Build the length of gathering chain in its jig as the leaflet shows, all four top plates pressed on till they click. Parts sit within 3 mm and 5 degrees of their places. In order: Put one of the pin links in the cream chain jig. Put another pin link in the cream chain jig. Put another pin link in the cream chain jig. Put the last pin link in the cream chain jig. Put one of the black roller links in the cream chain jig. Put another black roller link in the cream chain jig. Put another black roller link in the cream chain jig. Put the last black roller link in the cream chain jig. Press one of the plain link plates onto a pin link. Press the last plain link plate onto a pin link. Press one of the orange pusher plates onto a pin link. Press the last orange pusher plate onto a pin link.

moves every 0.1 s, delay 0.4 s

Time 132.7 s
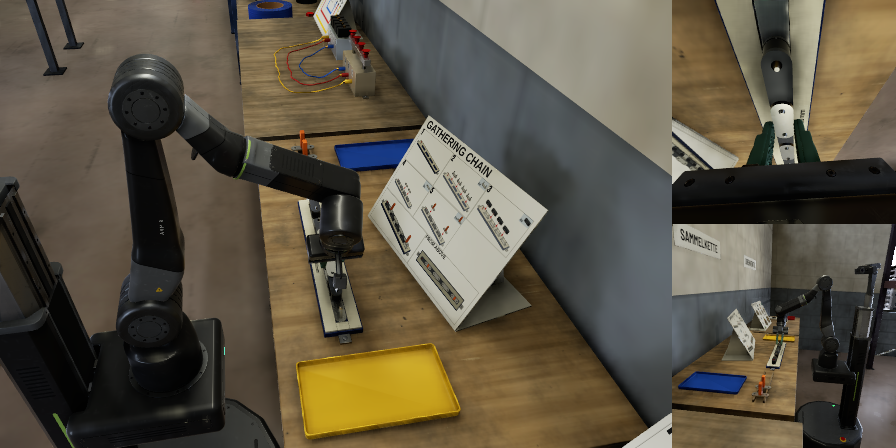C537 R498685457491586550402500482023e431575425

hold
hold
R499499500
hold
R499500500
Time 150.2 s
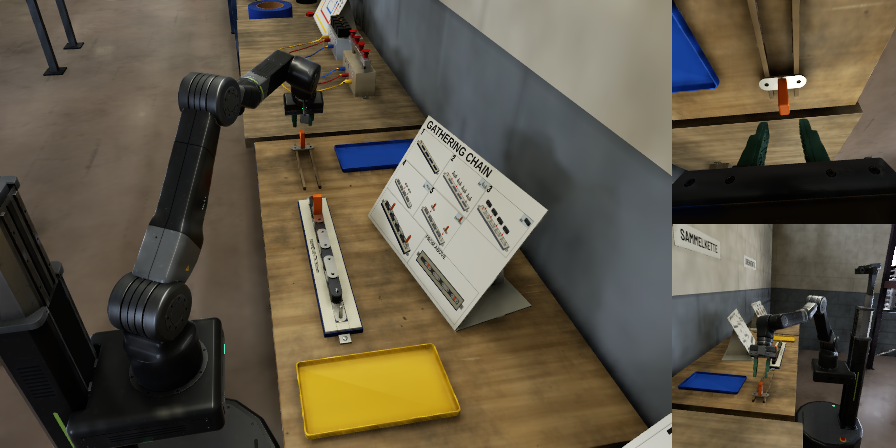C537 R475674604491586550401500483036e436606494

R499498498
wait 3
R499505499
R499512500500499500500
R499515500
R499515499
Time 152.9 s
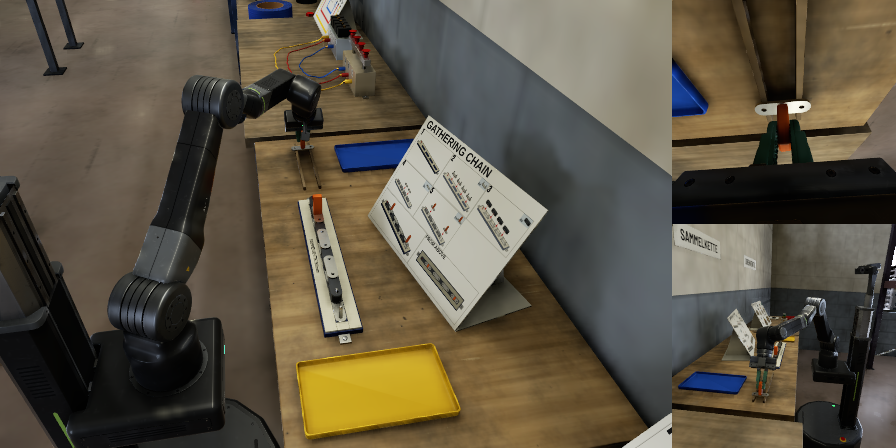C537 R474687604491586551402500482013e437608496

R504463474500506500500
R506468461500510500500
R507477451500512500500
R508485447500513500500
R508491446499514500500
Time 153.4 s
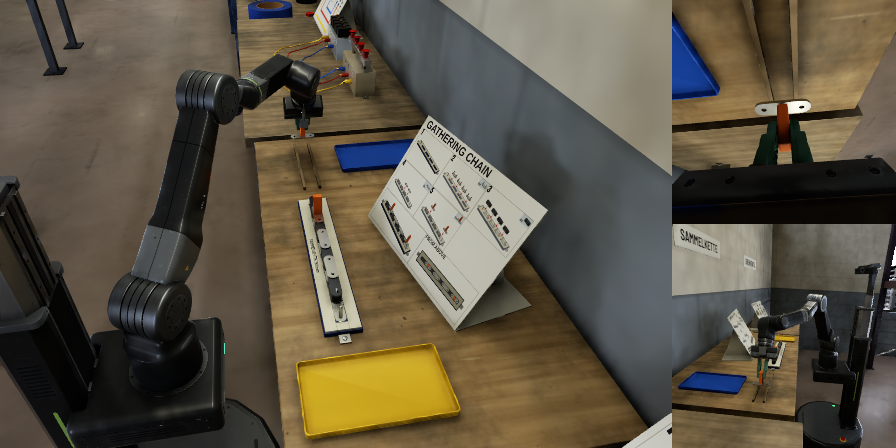C537 R475672599493585551401500487013e435601489

R508493445499514500500
R508493445499514500500
R508493446500514499500
R508494446500515499500
R509494445499515500500
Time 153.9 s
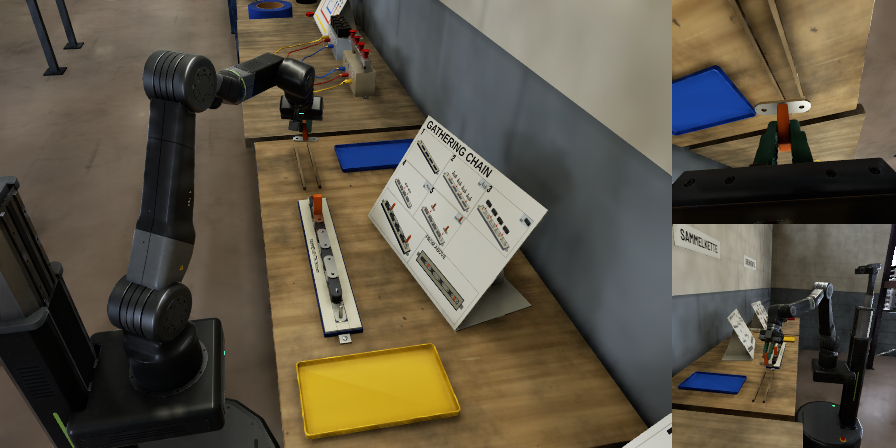C537 R480664570506585552401500512013e429584465

R509494445499514500500
R509495446500514500500
R508496446500514500500
R509496445499514500500
R509497445499514500500
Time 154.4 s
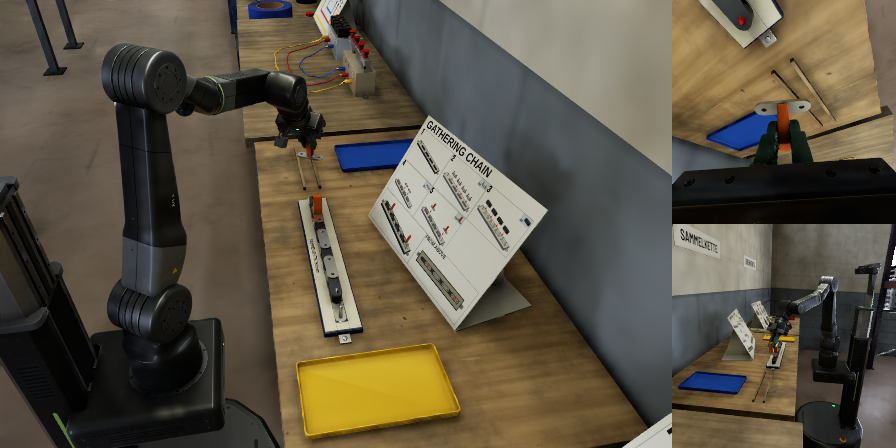C537 R485661540521585548408500539013e421576443

R509497445500514500500
R509498446500515500500
R509498446499515500500
R509499446499514500500
R509500445499514500500
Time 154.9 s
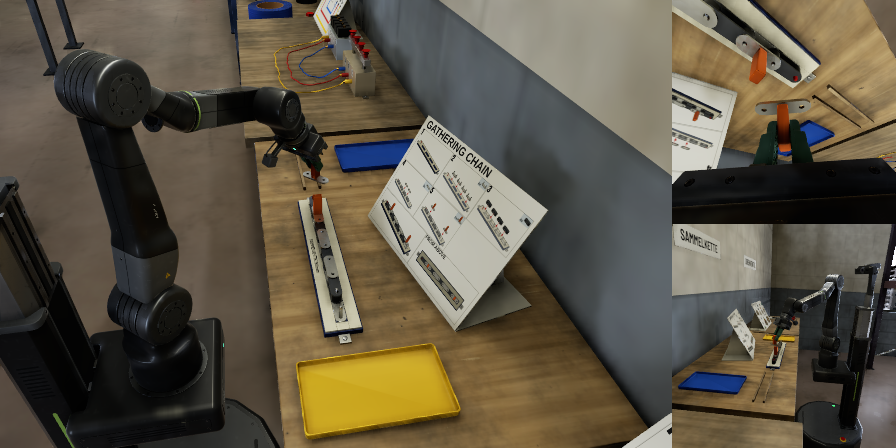C537 R489659510532585541421500562013e413573424

R509500445499515500500
R510500446499515500500
R510501446500515500500
R510502446500514500500
R509502445499514500500
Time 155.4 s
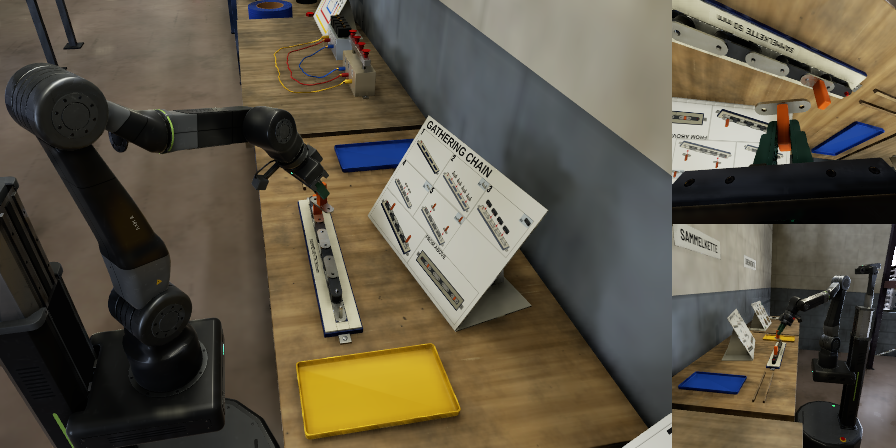C537 R494659480542585531441500581013e402573411

R509502446499515500500
R510507447499515500500
R510513449499514500500
R508521459499511500500
R506526472499508500500
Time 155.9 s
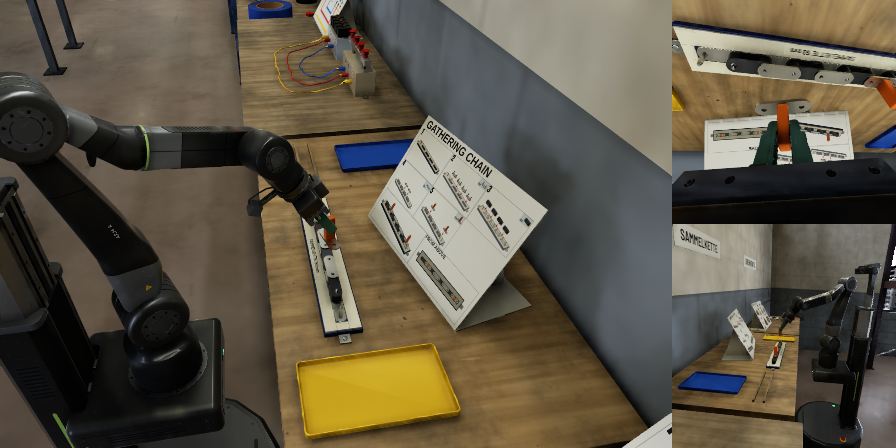C537 R499660450549585519465499594013e391575408

R504524485
R502518494
R500510499
R500503500
hold
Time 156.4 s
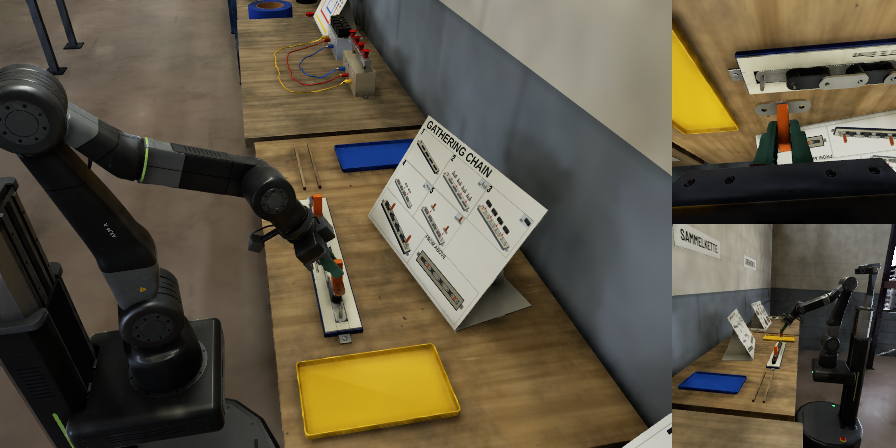C537 R502671431551586509482500598013e394574414

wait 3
R501500501
hold
R501500501
hold
hold
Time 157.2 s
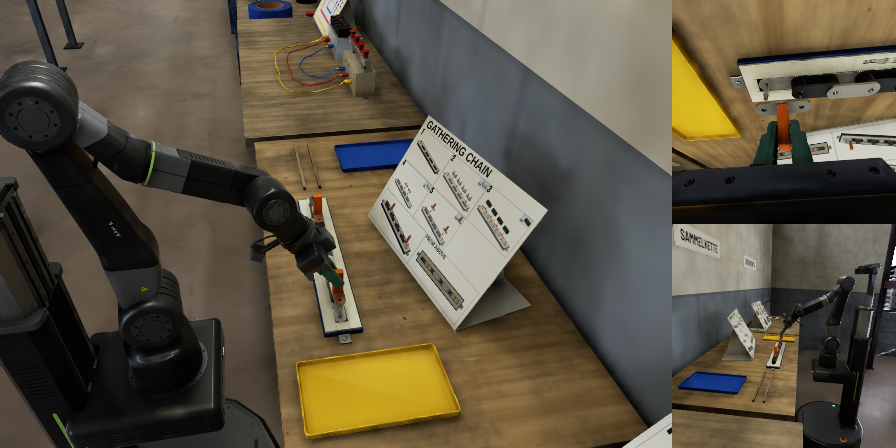C537 R502674431551586509482500598013e396574415

R500505500500501500500
R501509500500502500500
R501509500
R500506500500501500500
R500504500
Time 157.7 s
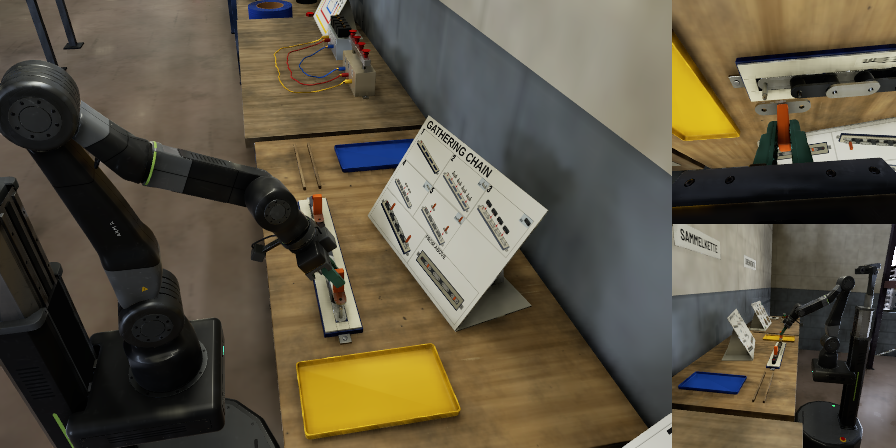C537 R503675431551586509483500598013e397574415

R500504500
R500505500
R500506500
R500506500
R499507500
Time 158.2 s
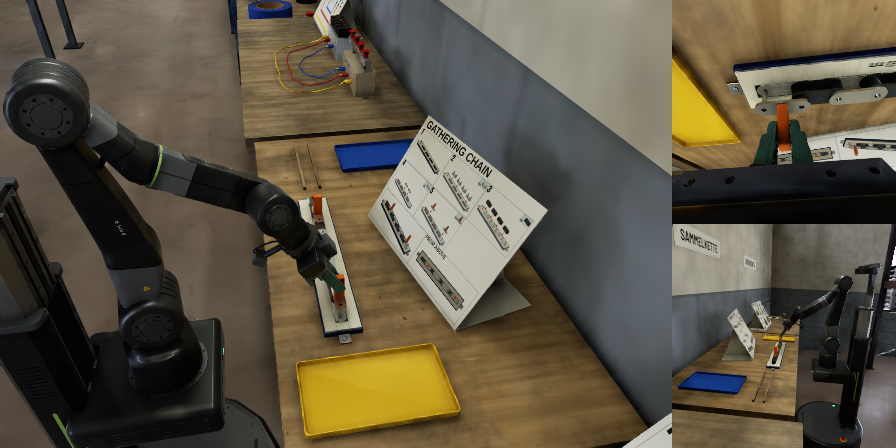C537 R503678431551586508484500599013e400573416

R500507500
hold
hold
R500502500
R500497500
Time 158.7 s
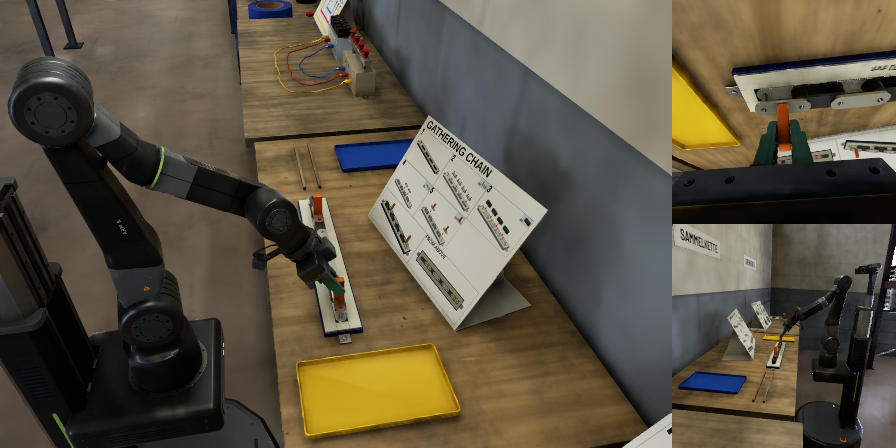C537 R503680431552585508484500599013e401573417

hold
R500497500
hold
hold
R500500500
R500502500500500500515
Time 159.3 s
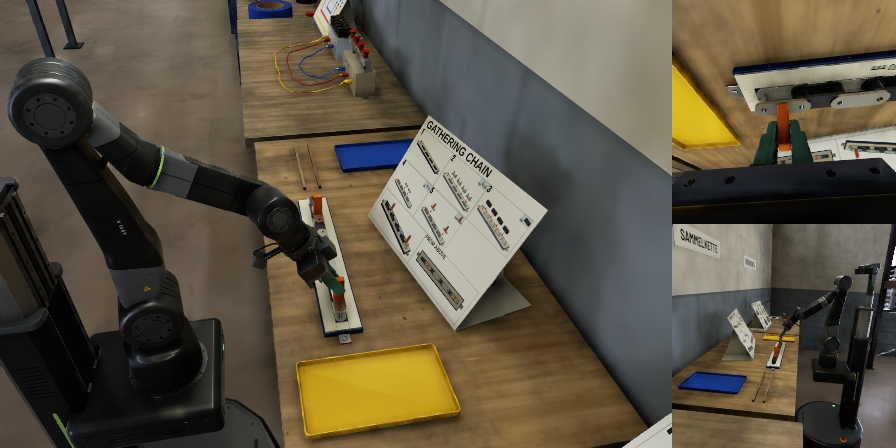C537 R503679431551586508484500599013e401573417

R500502500500500500513
hold
hold
R500499500
R500494500
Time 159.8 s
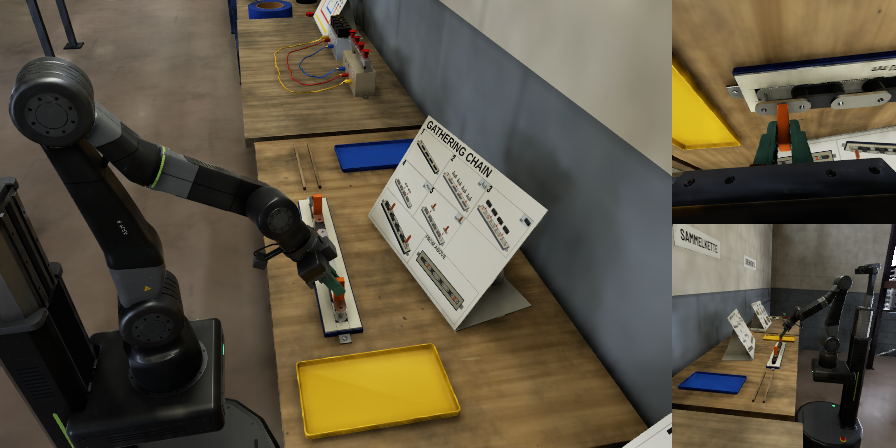C537 R503680431551586508484501599028e401573417

R500487500500500500540
R499477500500500500540
R499468500500500500540
R493462499500500500540
R486461498500500500540
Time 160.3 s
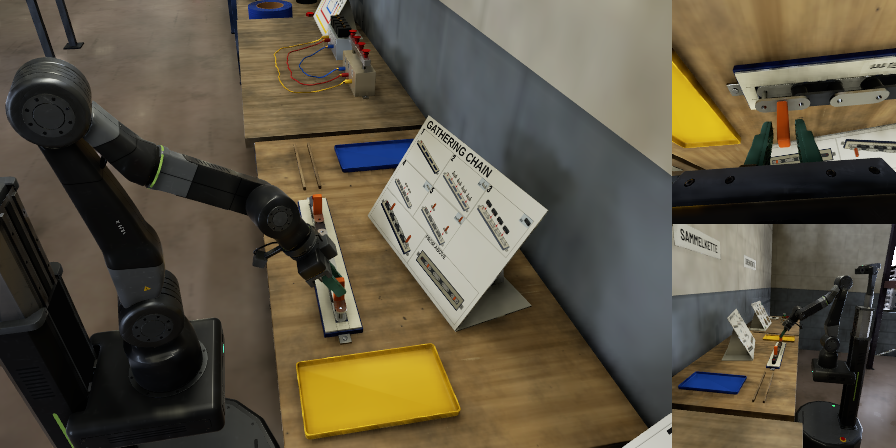C537 R503677431551586508484501599026e399573416

R480466498500500500540
R480474498500500501540
R486485498500500501540
R493493499500500500540
hold
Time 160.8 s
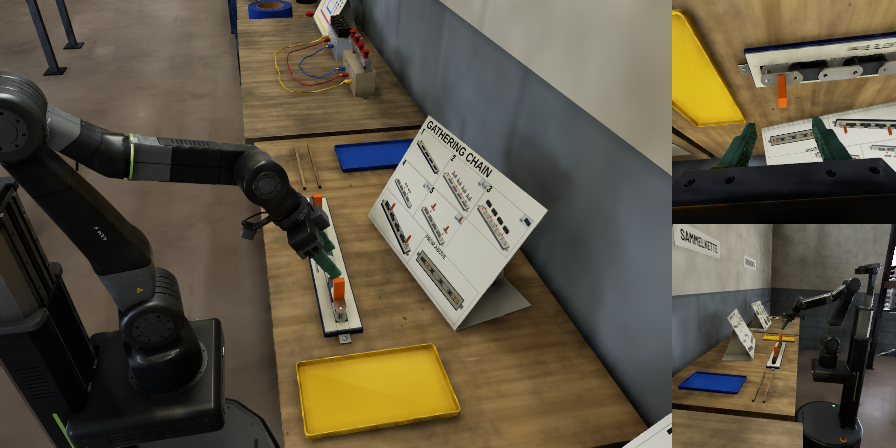C537 R497657431551585508484500599066e382577409

R500500500
hold
hold
R500500500
hold
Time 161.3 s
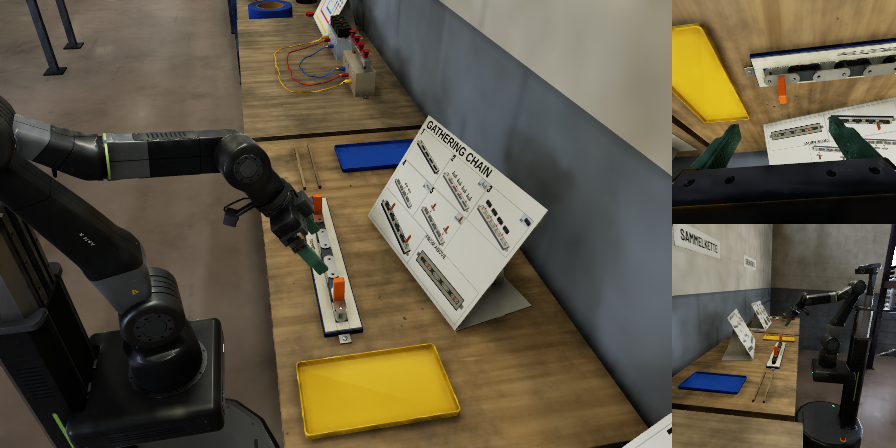C537 R493653430551586508484500599110e376579406

hold
hold
hold
hold
hold
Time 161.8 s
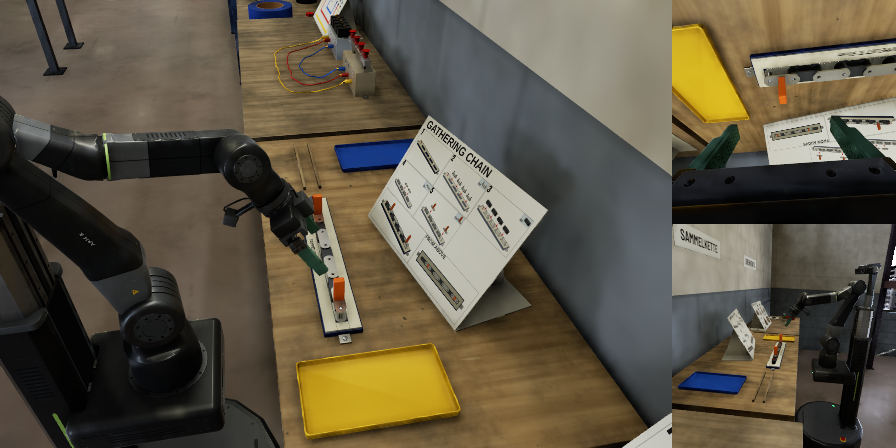C537 R493653430551586508484500599110e376579406

hold
hold
hold
hold
hold
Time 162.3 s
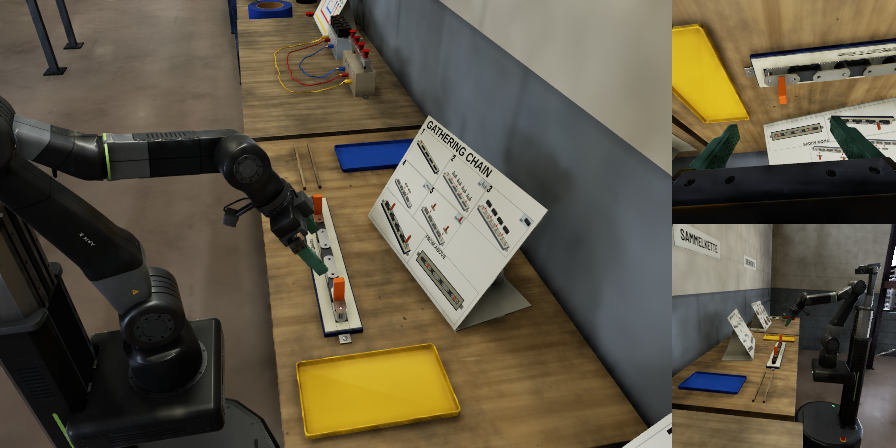C537 R493653430551586508484500599110e376579406

done
